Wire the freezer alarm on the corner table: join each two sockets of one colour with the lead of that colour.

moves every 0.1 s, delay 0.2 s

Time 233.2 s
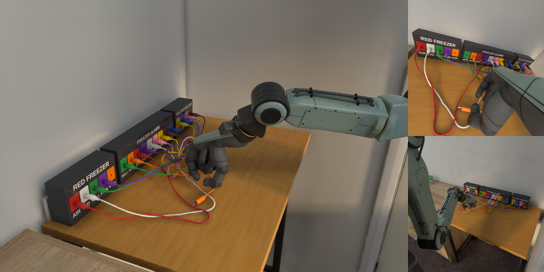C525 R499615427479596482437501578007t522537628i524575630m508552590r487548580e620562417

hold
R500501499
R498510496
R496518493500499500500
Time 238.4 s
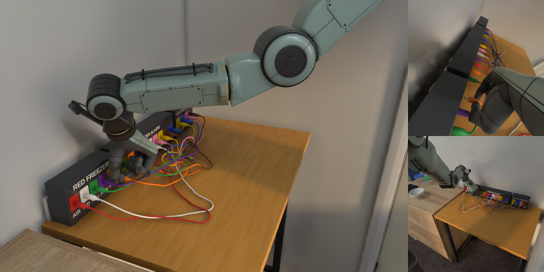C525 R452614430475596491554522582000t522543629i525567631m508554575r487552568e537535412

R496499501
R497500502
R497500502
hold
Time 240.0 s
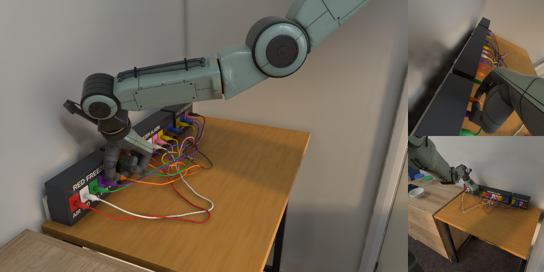C525 R449614431475596491554522582000t522544629i525566631m508554576r487551568e533530413

R488499505
R487499505
R490498504
hold
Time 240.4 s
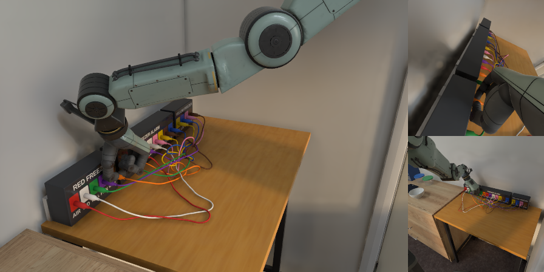C525 R447614432475596491554521582000t520544628i525567631m508554576r487551567e529525413

hold
R495498501t505517490i504482489
R497498500t501505498i501494498
R498498500t500499500i500501500
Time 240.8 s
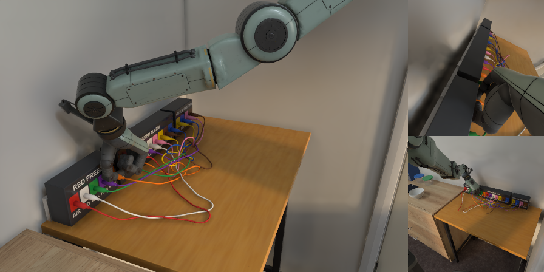C525 R447614432475596491554521581000t518545628i525567631m508554576r487551567e528524413

R499498499
R500499499t500499500
R501498499
R504490498501498500500t500498500i500501499
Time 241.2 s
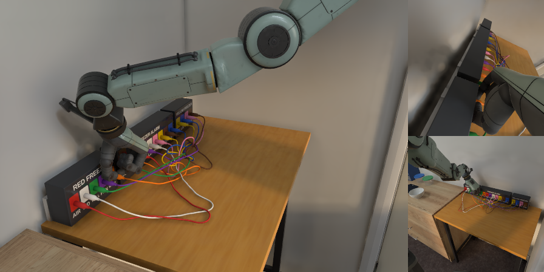C525 R446614433474596491554522581000t518544628i524569632m508554576r487551567e530527413

R508481496502497500500i500500499
R514479493504495500500t501495500i500503499m500500501r500500501
R518481492505493500500t502492500i499508499m500499506r500498506
R522483491506492499500t503490502i499510499m500499507r500499506
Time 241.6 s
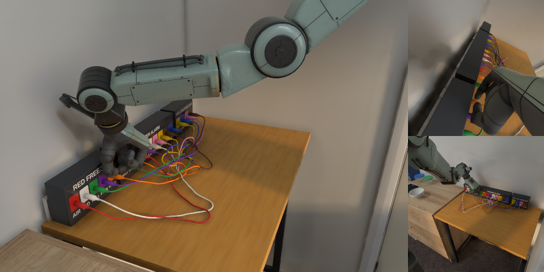C525 R448609432475596492552521583001t518542628i524570631m508554576r487551567e534532413

R525483489507491500500t503489502i499511500m499500507r500499507
R529483488508490500500t502489501i499510500m499500507r500499506
R533481487509489500500t501492499i499509500m500499506r500499505
R533481486509489501500i499505500r500499503
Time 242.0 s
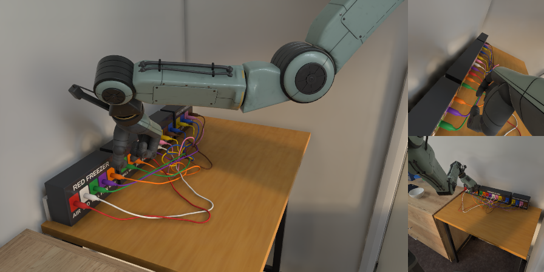C525 R457601428475597497541513590016t521532630i523580630m508553583r487550574e548543410

R528485489507491501500m500499502r500500502
R520489492505494501500m500500501
R510495496503497500500
R503499499
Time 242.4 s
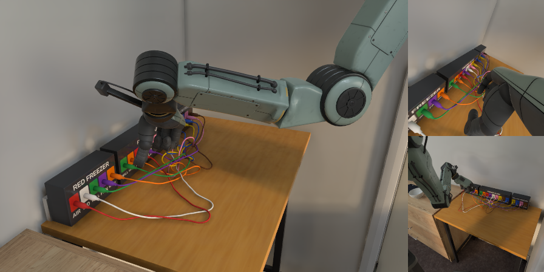C525 R471593422474596505526502597027t522524629i522588630m508552589r487548579e564553407

hold
hold
hold
hold
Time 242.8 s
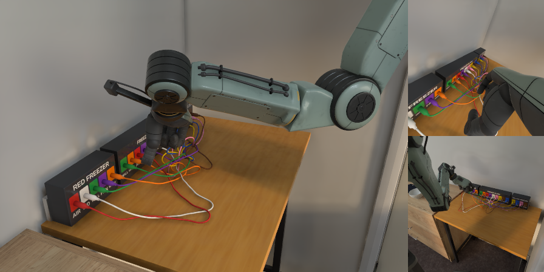C525 R473592422473596507523500597027t522524629i522588631m508552589r487549580e567554407

hold
hold
hold
hold
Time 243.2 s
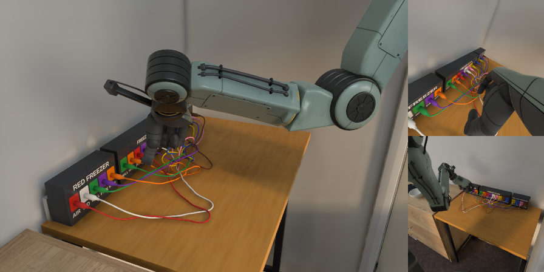C525 R473592422473596507523500597027t522524629i522588631m508552589r487549580e567554407

hold
hold
hold
hold
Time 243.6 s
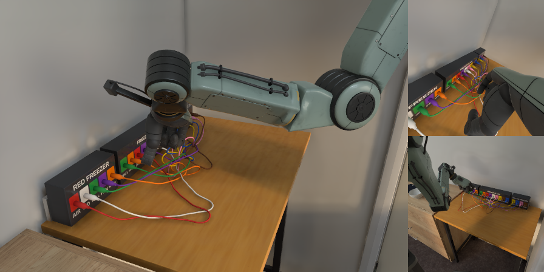C525 R473592421473596507523500597027t522524629i522588631m508552589r487549580e567554407

done
